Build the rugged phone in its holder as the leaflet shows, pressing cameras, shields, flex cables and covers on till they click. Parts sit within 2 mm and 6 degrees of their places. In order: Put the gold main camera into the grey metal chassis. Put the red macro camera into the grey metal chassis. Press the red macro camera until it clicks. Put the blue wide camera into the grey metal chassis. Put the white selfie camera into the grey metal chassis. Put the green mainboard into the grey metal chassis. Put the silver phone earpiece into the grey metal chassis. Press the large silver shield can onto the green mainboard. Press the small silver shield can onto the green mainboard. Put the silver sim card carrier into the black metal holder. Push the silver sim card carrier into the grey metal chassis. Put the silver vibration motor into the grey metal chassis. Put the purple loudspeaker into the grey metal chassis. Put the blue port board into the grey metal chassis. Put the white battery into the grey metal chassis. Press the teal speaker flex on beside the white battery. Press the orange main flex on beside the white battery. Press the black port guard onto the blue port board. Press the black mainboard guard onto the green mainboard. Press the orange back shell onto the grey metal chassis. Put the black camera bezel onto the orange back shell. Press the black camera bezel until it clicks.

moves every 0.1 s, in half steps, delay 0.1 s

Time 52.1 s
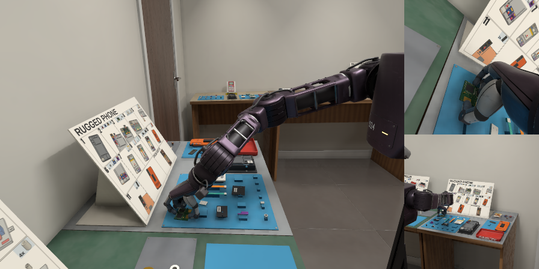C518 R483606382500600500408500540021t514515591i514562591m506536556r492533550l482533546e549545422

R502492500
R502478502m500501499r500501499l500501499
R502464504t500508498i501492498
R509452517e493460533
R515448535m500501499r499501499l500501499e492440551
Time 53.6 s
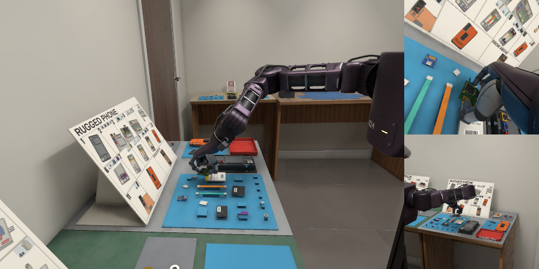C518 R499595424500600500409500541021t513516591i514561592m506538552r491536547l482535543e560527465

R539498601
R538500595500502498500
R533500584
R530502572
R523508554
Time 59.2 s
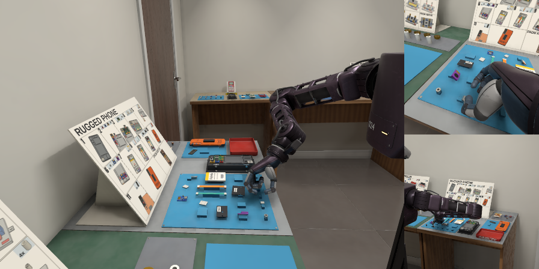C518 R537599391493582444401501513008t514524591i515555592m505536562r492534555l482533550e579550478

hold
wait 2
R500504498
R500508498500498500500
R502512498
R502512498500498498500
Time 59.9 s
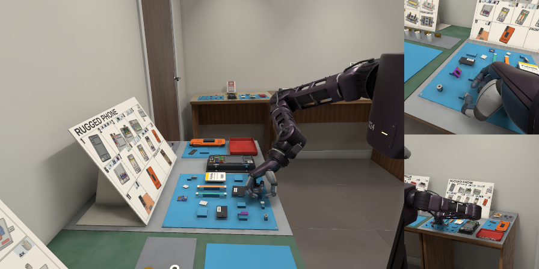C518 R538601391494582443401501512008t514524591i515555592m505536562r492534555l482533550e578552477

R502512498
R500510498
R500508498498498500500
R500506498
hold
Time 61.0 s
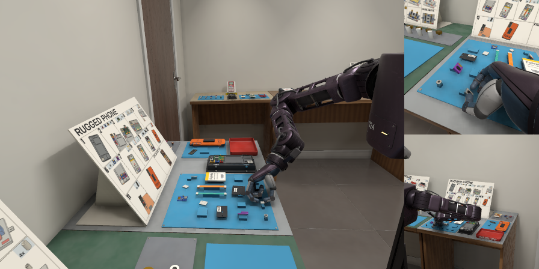C518 R538604390495582442401502510002t514528591i515551592m505536562r492534555l482533550e579553477

Ri501495500
Rt500502500i501495500
Rt500499499i500498499
Rt501501498i500498498m500500498r500500498l500500499
Rt501503498i501496498l501500498
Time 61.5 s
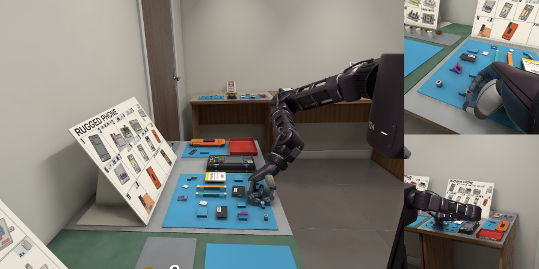C518 R538604391495582442401502510001t514528591i516547592m505536562r492534555l482533550e579553477

Rm500500498r500500497
Ri500497499m500500498l501500498
R502500498
Rm500501498r500501499l500501499
hold
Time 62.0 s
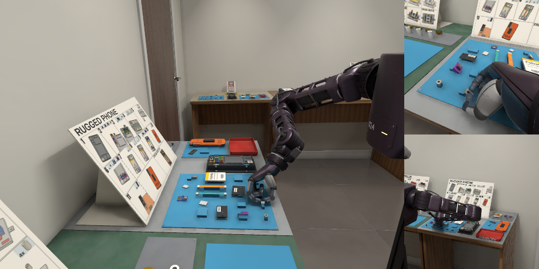C518 R538604391495582442401502510001t515528590i515546592m505536559r492534552l483533547e579553477

hold
R500496498
R500490498502500500500
R500478500
R498466502504500500500
R491456517508500499500
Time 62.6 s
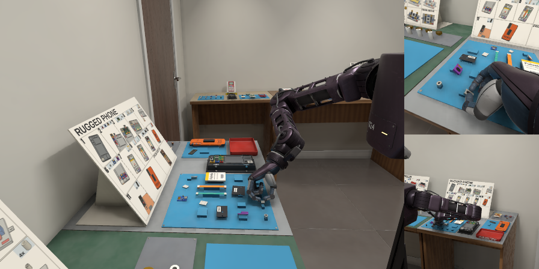C518 R538602391495582443401502511001t515528590i515546592m505537558r492535552l482534547e579552477

R483454536512500499500
R471466559518498498500e506432528
R462480575522498498500e514436529
R459492582526498498500e514440525
R461496582528498498500e514450519
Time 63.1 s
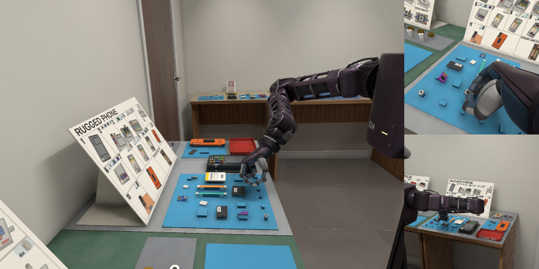C518 R533594401496588452401501510001t515528590i515546592m505537558r492535552l482534547e580540482

R462496577528498500500e509456511
R462498573528500500500
R464498569528500498500
R466498569528498498500
R464498571528498498500
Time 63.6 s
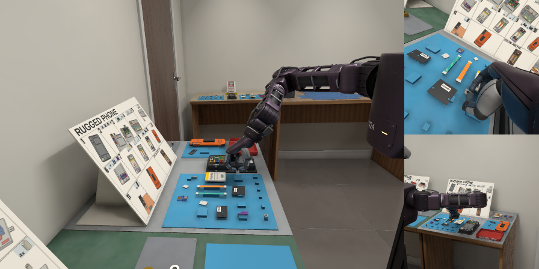C518 R524594421498596473400501509001t515528590i515546592m505537558r492535552l482534547e582530486

R464500571530498499500
R462498573530500499500e496476498
R462498575528500500500
R462498577526500500500
R461500580526498500500
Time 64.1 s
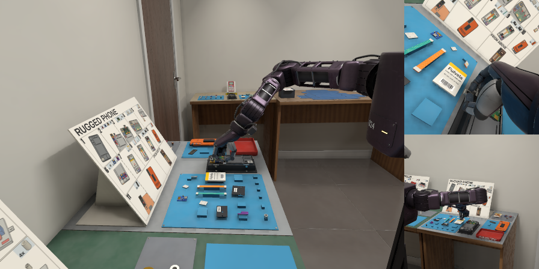C518 R515594440500600496400501508001t515528590i515546592m505537558r492535552l482534547e582524486

R462502575522498498500
R467504567518498498500e496492496
R476512548512500501500e496496496
R485516531508500501500
R493514515
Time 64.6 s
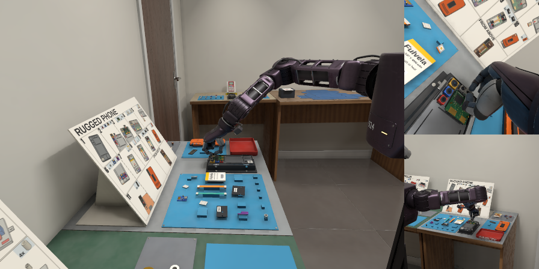C518 R507595458501599512400500507001t515528591i515546592m505537558r492535552l482534547e581522485

R499506506504500500500
hold
hold
hold
R500498500488502501500t500503499r500500499
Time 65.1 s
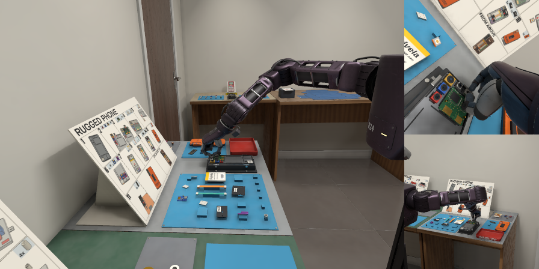C518 R506597460501599514400500507001t515528591i515546592m505537558r492535552l482534547e580523484

R500500500476504502500
R500500502468506503500
R500500500470504503500
R500502500480504504500
hold
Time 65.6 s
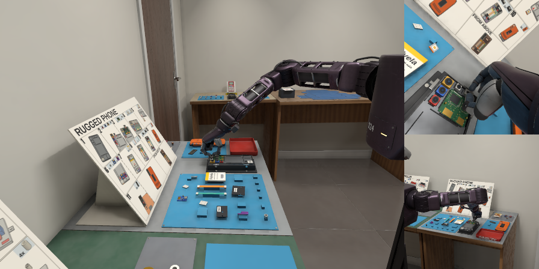C518 R506597460500600497400500510001t515528591i515546592m505537558r492535551l482534547e583525487

R502504498
R502504498500500500500
hold
R502502498t500502499
Rt500501500i500499500
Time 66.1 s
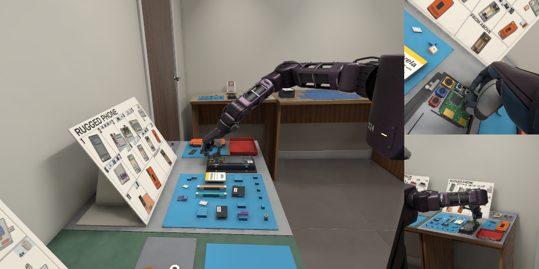C518 R505598460499600493401500511001t515528591i515546592m505537558r492535551l482534547e584526487

Rt500499500i500501500
Rt500497500i500504500
Rt500494500i499506500
Rt500497500
Ri499504500m500500502r500500502l500500501
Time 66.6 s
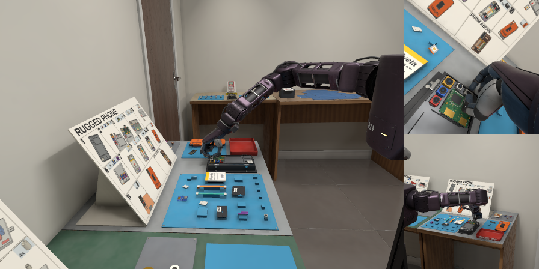C518 R506599460499600493401500511006t514525591i515550592m505537558r492535551l482534547e584526487

Rt500501500m500499503r500499502l500499502
Rt500501500i500501499m500499503r500499503l500499502
Rm500500502r500500502l500499502
Rm500500502r500500502
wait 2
R499488490t499493501i499507500
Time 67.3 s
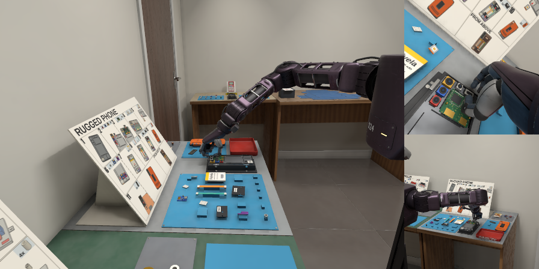C518 R506599460499600493401500511007t514525591i515554592m505536562r492534555l482532550e584526487

R498476478
R496476452500504500500
R492484426502506500500t500498499
R490494401502510500500t500500499e447500462
R487498387504512500500e434500449
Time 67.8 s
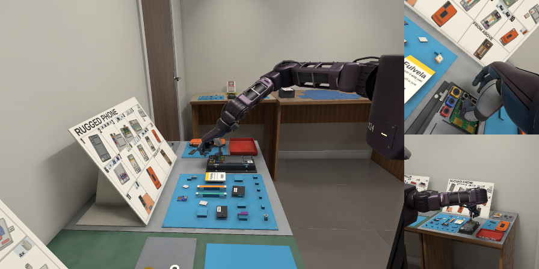C518 R505595452499600493401500513017t514518591i514560592m505536562r492534555l482532550e581525485

R486498377504514500500
R487500375504514500500
R487498375504516500500
R487500375504516498500e428508404
R486498377504514498500e433502397
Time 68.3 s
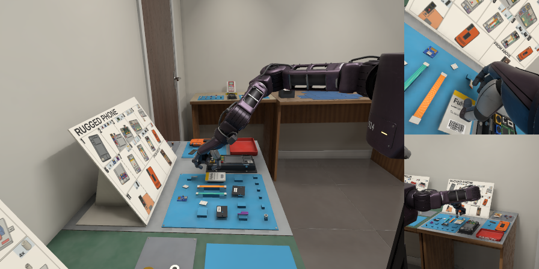C518 R501595424499600497403500524017t513519591i514561592m505536562r492534555l482532550e564527470

R486502383504512500500
R489512399504510500500e458512407
R493524416502508500500e467504412
R495536446502506500500e478506434
R498540472
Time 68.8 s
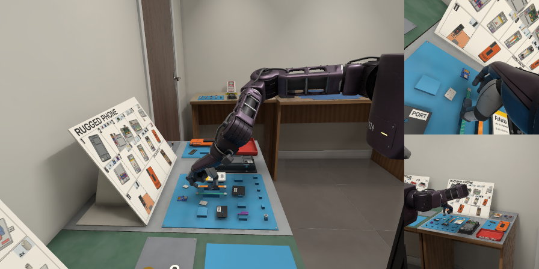C518 R497597399500600499406501534017t514519591i514561592m505536562r492534555l482532550e551528446

R501528492
R502514498
hold
hold
hold
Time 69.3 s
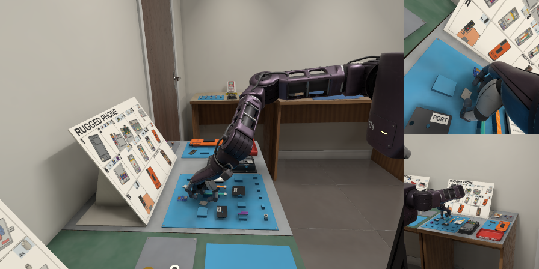C518 R497603395500600500406500535017t514519591i514561592m505536562r492534555l482532550e550531441

R502502498
R502506498
R502510498
R502510498500502500500
hold
R502504498
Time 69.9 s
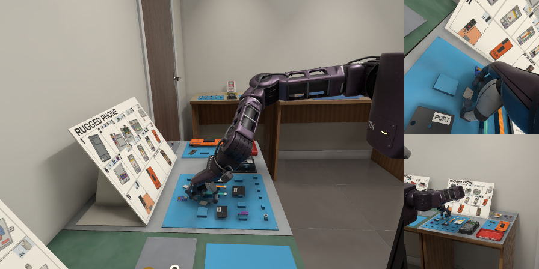C518 R497605395500600500406500535017t514519591i514561592m505536562r492534555l482532550e550532441

hold
Rt501505500i501495500
hold
Ri501495500
Ri500495500
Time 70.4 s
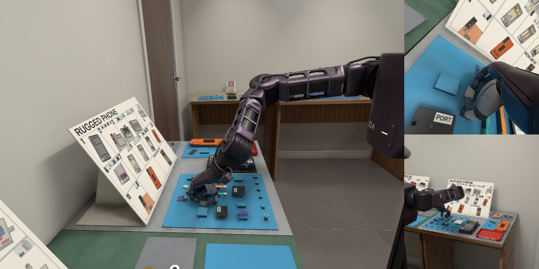C518 R497606395500600500407500536012t514522591i515557592m505536562r492534555l482532550e550533441

Rt500501500i500495500
Rt500502500i500495500
Rt500499499i500499499
Rt500500499i500498499m500500498r500500499l500501499
Rt500502499i500497499r500500498
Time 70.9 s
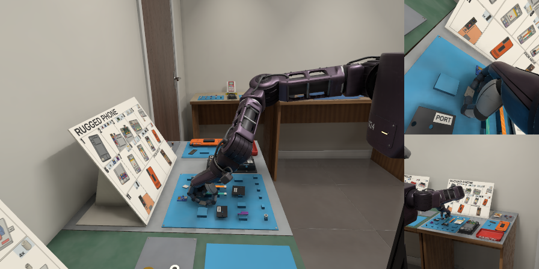C518 R497605395500600500407500536009t514523591i515553592m505536562r492534555l482532550e550533441

Rm500500498l501501498
Rm500500498r500500498
hold
Rm500500498r500501498l500500499
hold
R502498500
R502492500
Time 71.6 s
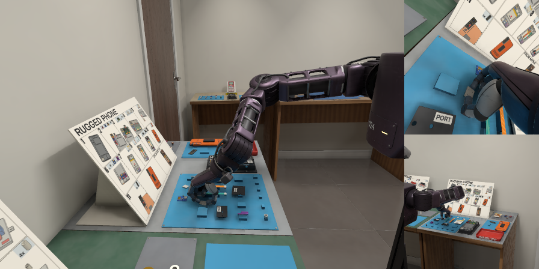C518 R497605395500600500407500536008t514523591i515552592m505536558r492534552l482534547e550533441

R502478500500502502500
R502462502500508502500
R505454514500516500500
R508452529502522500500e501456512
R511464541502526500500
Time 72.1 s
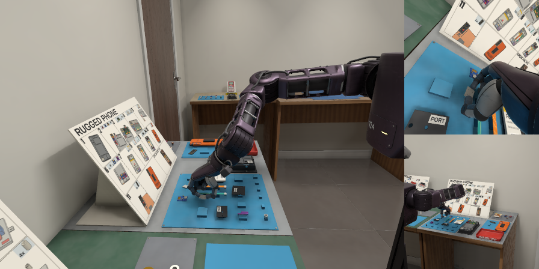C518 R497600396499600500409500540008t514523591i515553592m505536558r492535551l482534547e550530442

R512474547500528500500
R512490547500528498500
R512496547500528500500
R512500543502528500500
R511498541500528500500
